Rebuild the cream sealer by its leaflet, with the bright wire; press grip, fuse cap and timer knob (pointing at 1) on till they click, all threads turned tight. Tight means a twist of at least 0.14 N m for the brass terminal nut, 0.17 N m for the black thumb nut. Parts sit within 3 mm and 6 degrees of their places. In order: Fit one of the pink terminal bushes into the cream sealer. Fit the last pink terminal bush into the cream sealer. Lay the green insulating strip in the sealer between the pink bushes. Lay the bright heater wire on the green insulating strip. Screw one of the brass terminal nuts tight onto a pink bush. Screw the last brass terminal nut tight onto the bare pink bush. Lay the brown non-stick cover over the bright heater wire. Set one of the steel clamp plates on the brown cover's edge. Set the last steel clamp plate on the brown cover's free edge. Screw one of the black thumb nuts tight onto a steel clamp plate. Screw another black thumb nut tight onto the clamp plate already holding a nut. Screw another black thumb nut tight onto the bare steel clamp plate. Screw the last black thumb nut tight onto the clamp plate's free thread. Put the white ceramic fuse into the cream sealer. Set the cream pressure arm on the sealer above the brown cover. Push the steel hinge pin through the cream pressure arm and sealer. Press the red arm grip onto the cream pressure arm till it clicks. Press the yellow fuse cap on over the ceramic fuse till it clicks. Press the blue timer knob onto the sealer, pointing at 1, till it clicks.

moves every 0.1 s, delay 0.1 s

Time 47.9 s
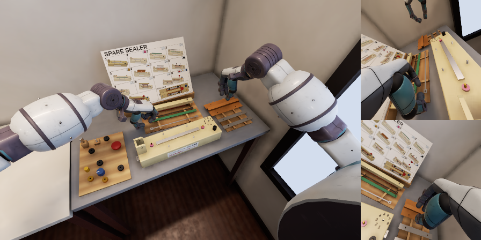C549 R552629394500600500473500596016t521540653i534576654m509576654e632619292 L460655374500600500426500433008t524462633i526421635m509446593e371588269 E476548

R468516503500499500500 L480485475499480500500
R468515503 L480484476500480500500
R469514503501499500500 L480484477500480500500
R469515504 L480486477500481500500
R469515503500498500500 L481485477499481500500
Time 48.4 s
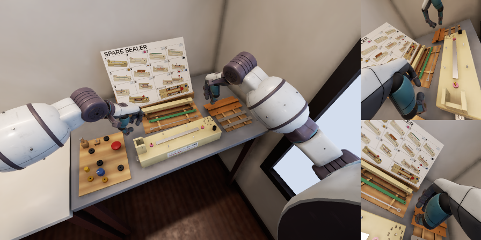C549 R536637396500600500472500596016t521540653i534576654m509576654e621625297 L450647362500600500453500412008t524462633i526421635m509446593e360587254 E476548

R468514504 L481485476499481501500
R469515503 L481484477499481501500e488495480
R469515503500499500500 L480485476500481501500e488495480
R469515503 L479485476500480500500e489495480
R468514503 L478484474499480500500
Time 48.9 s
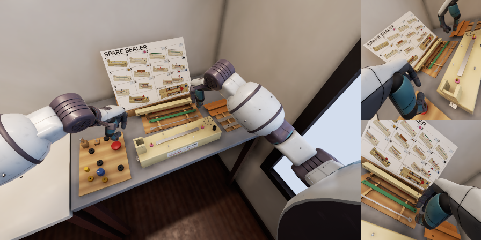C549 R520644397501600500470501595016t521540653i534576654m509576654e609630302 L440639350500600500485500401008t524462633i526421635m509446593e353585242 E476548

R468515503501499500500 L477482473499481501500
R468515503 L477482472499482501500
R469516503500499500500 L477482472499482501500
R471513504 L478483474499485501500
R473513503 L481485477499488501500
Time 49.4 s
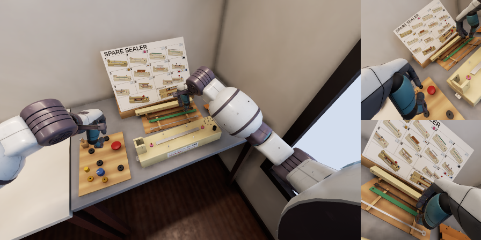C549 R504652399501600500469500595016t521540653i534576654m509576654e596635305 L428630337500600500519500402008t524462633i526421635m509446593e348583231 E476548

R478510502 L485488482499492500500e493489485
R484507501 L489491487
R491504501 L494494492
R496504500500499500500
hold
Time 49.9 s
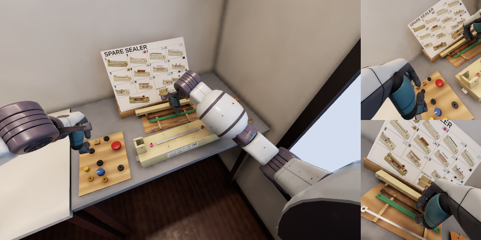C549 R494656400501600500469501595016t521540653i534576654m509576654e588637307 L421625328500600500531500405008t524462633i526421635m509446593e344579223 E476548

hold
hold
hold
R499502499500500501500
R498504499
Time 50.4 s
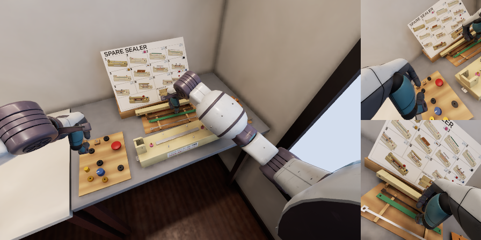C549 R494657400501600500468500595016t521540653i534576654m509576654e588637307 L421625328500600499530499405008t524462633i526421635m509446593e344578223 E476548

R497505499
R497505499
R497505498
R498505498
R498504499501500501500
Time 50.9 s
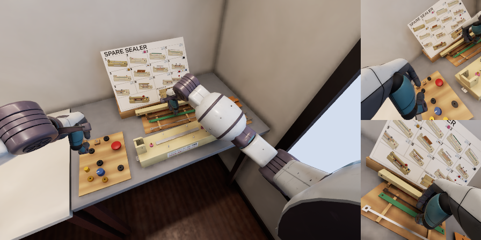C549 R493659399500600500468500595016t521540653i534576654m509576654e587638306 L421625328500600499530499405008t524462633i526421635m509446593e344578223 E476548

R498505499
R498506499
R498505500
R498505500
R499506499
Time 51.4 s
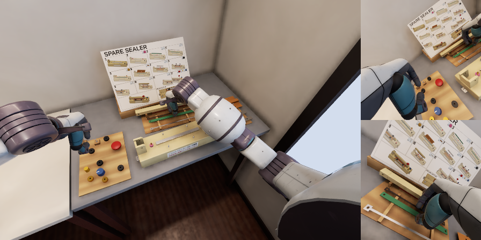C549 R492662399499600501468499595016t521540653i534576654m509576654e587639305 L421625328500600499530499405008t524462633i526421635m509446593e344578223 E476548

R500506499
R500506500
R500506500
R500506500
R500506500
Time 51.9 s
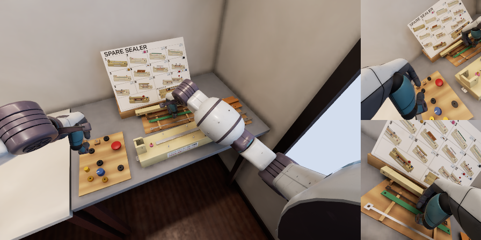C549 R491665399499600500468499595016t521540653i534576654m509576654e587640304 L421625328500600499530499405008t524462633i526421635m509446593e344578223 E476548

R500504500
R500503500
R500501500
hold
hold
hold
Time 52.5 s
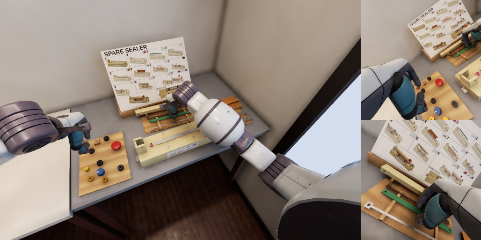C549 R491666399499600501468499595016t521540653i534576654m509576654e587641303 L421625328500600500530499405008t524462633i526421635m509446593e344578223 E476548

hold
R501500498
R501500496
R502501495
R502502496
R501503497
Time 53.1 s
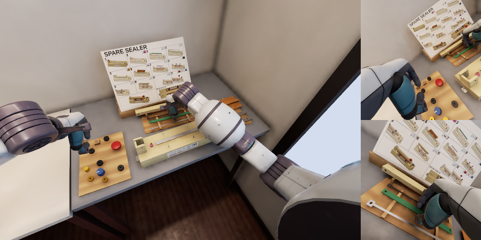C549 R492666397499600501468499595016t521540653i534576654m509576654e587641302 L421625328500600499530499405008t524462633i526421635m509446593e344578223 E476548

R501504498
R500503499
R500503500
hold
hold
